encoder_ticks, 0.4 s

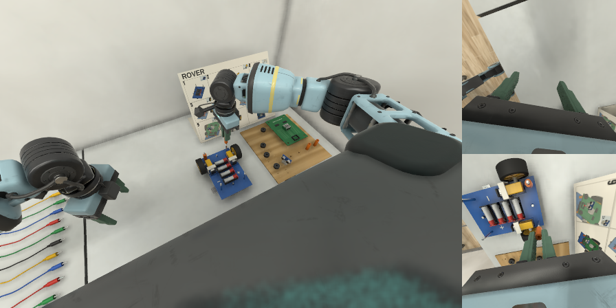R joints 92 37 -83 84 76 -85 137, 546 -222 880, 0 0 -100, 100 1 0, 12. L joints 102 40 -96 113 -99 82 135, 432 163 911, 1 0 -100, 88 -47 1, 78. Torso joints 463. Base. Camera 142 -34 1371, 52 -27 -81, -46 -89 0
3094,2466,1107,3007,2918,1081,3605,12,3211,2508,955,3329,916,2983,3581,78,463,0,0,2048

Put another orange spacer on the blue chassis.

3084,2464,1105,3001,2911,1090,3602,0,3211,2508,955,3329,916,2983,3581,78,463,0,0,2048
